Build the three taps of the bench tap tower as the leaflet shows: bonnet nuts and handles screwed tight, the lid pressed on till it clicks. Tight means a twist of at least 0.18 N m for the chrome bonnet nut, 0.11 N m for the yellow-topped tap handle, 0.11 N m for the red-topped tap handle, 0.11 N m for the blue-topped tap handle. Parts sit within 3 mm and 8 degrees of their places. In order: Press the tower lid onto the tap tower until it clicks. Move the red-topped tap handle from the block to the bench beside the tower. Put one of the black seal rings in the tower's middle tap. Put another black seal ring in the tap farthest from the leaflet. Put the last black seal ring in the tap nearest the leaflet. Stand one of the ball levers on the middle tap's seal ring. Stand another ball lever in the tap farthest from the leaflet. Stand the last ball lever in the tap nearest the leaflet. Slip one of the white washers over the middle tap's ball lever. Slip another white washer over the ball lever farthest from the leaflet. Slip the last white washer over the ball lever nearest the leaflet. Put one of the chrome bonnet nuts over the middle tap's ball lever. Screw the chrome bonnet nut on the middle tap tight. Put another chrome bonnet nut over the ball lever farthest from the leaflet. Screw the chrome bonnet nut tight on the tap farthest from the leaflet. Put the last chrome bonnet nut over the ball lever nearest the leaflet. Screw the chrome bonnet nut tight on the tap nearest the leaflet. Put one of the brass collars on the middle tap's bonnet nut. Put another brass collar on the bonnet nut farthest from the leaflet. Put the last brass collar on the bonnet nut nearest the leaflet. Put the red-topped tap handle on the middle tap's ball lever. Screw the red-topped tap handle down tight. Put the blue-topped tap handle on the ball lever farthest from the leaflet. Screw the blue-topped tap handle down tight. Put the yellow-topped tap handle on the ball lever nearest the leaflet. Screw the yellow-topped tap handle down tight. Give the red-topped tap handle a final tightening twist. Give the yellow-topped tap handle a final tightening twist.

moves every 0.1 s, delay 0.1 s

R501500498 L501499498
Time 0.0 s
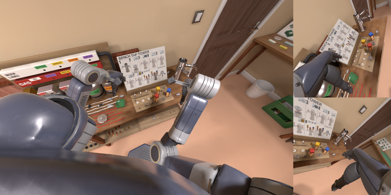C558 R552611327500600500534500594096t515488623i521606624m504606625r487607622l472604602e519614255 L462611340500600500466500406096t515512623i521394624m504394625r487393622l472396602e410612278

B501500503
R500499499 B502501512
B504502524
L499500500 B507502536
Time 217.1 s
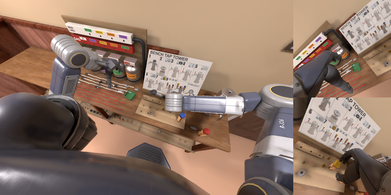C558 R532637324500600500548500588039t515519624i524574625m506574625r490540566l478539559e591568290 L461592340500600500466500406096t515512623i521394624m504394625r487393622l472396602e403597295

R452543503500496501500e453529514
R461544503500497501500e460527507
R473539502501498501500e470522502
R487528500501498501500
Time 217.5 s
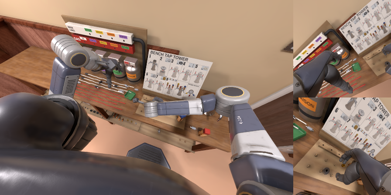C558 R512656326500600499543500590039t515519624i524574625m506574625r490540566l478539559e573580295 L462591340500600500466500406096t515512623i521394624m504394625r487393622l472396602e404597296

R497516500
R500506500
hold
hold
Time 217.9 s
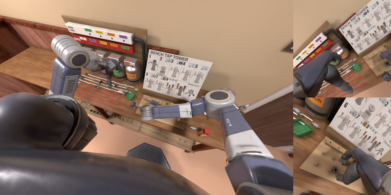C558 R510663327500600500542500591039t515519624i524574625m506574625r490540566l478539559e571582294 L462592340500600500466500406096t515512623i521394624m504394625r487393622l472396602e403597296

hold
R501499499
R502499499
R502499498
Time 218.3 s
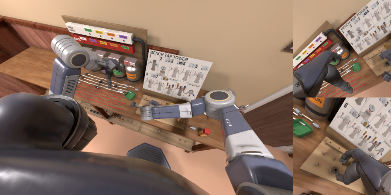C558 R510663327500600500542500591039t515519624i524574625m506574625r490540566l478539559e572582294 L462592340500600500466500406096t515512623i521394624m504394625r487393622l472396602e404597296

hold
R501499499
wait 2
R500508499
R500517498
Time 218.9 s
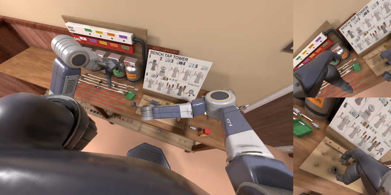C558 R511663327500600500542500591039t515519624i524574625m506574625r490540566l478539559e571583294 L462592340500600500466500406096t515512623i521394624m504394625r487393622l472396602e404597296

R499519497e493508498
R499516498
R500512498
R500508498
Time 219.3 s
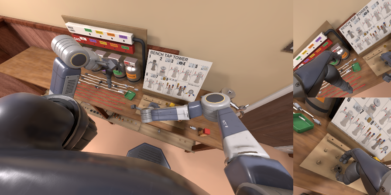C558 R510671326500600500542500591039t515519624i524574625m506574625r490540566l478539559e569587293 L462592340500600500466500406096t515512623i521394624m504394625r487393622l472396602e404597295

hold
R501501499
hold
hold
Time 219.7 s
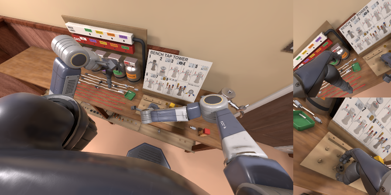C558 R510673326500600500542500591039t515519624i524574625m506574625r490540566l478539559e569587292 L462592340500600500466500406096t515512623i521394624m504394625r487393622l472396602e404597296

Rt500503500i500497500m500497500
Rt500504500i500496500m500496500
Ri500496500m500496500
Rt500503500i500496500m500496500
Rt500503500i500496500m500496500
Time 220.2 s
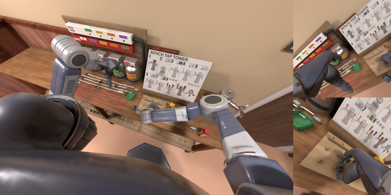C558 R510673326500600500542500591032t515523624i524570625m506570625r490540566l478539559e569587292 L462592340500600500466500406096t515512623i521394624m504394625r487393622l472396602e404597295

Ri500496500m500496500
Rt500503500i500496500m500496500
Rt500503500i500496500m500496500
Rt500499500i500501500m500496500
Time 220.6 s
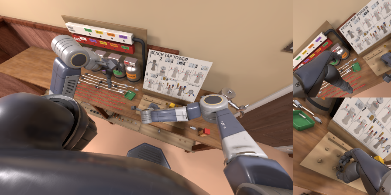C558 R510673326500600500542500591025t515525624i524565625m506565625r490540566l478539559e569587292 L462592340500600500466500406096t515512623i521394624m504394625r487393622l472396602e404597295

Rt500504499i499498499m500499499
Rt501510498i499496499m500497499r500500497l501500498
Rt501511498
Rt500508498m500498499r500500497l501500497
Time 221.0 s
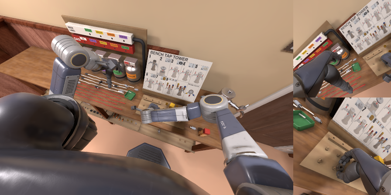C558 R510673326500600500542500591024t515526624i524565625m506564625r490540564l479540558e569587292 L462592340500600500466500406096t515512623i521394624m504394625r487393622l472396602e404597295

Rt500508498m500497498r500500497e504513493
Ri499495498l500500498e509526484
Rt501510498i499493498m500495498r500500497l500500498e509531479
Rm500494499r500500497l500500498e506531477
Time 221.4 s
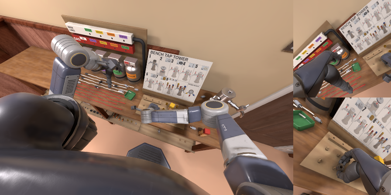C558 R510672326500600500542500591023t515526624i523565625m506564624r490540561l479540555e572596287 L462591340500600500466500406096t515512623i521394624m504394625r487393622l472396602e404597296

Rt501511498l500501498e503530476
R500499499r500501497l500501498e500529475
Rt501512497l500501498e497527474
Rt501514497i499493499m500494498l500501498e495525473
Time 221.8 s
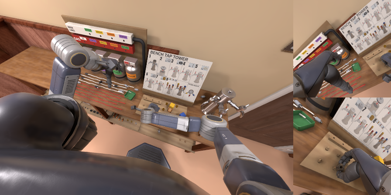C558 R510672326500600500542500591023t515526624i524565625m506564625r491541557l479541552e572609276 L462591340500600500466500406096t515512623i521394624m504394625r487393622l472396602e403597296

Rr499501499e493524473
Ri499493498l500501499e491522474
Rm499494497r499501499e489520474
R501495499e492513481
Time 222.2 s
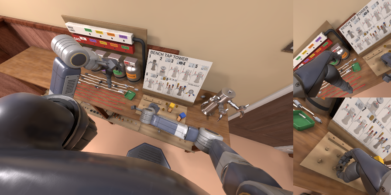C558 R510672326499600500542500591023t515527624i524565625m506564625r490542556l478542551e568618264 L462591340500600500466500406096t515512623i521394624m504394625r487393622l472396602e403597296

R503487499
R509474499501494500500
R518463499500484499500
R528458499500476500500e536497485
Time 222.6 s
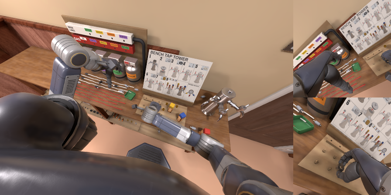C558 R514662326500600500531500595023t515526624i524565625m506564625r490542556l478542551e573620259 L462592340500600500466500406096t515512623i521394624m504394625r487393622l472396602e404597296

R536458499500470500500e545492482
R540459499500465500500e550485482
R542462499500462500500e554476484
R543465499500460500500
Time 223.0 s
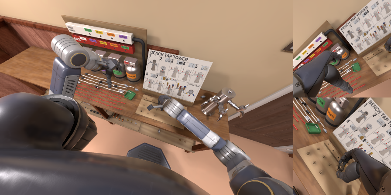C558 R531644326500600501481499598023t515527624i524565625m506564625r490542556l478542551e594613251 L462591340500600500466500406096t515512623i521394624m504394625r487393622l472396602e403597296

R543468500499459499500
R542470500499460500500
R541471500499460501500
R541471501499460500500
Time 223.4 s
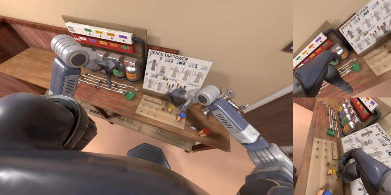C558 R549631326501600500427501569023t515527624i524565625m506564625r490542556l478542551e613596248 L461591340500600500466500406096t515512623i521394624m504394625r487393622l472396602e403597296

R543470501500458500500
R545469501499457501500
R547469501499457501500
R548470501499457501500
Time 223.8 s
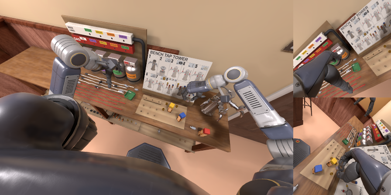C558 R569618326501600501401501512023t515527624i524565625m506564625r490542556l478542551e617583255 L461591340500600500466500406096t515512623i521394624m504394625r487393622l472396602e403597296

R549471500499459500500e497462533
R549471500499463500500e498451529
R548474500499468500500e497446524
R544478500499475500500e493451522
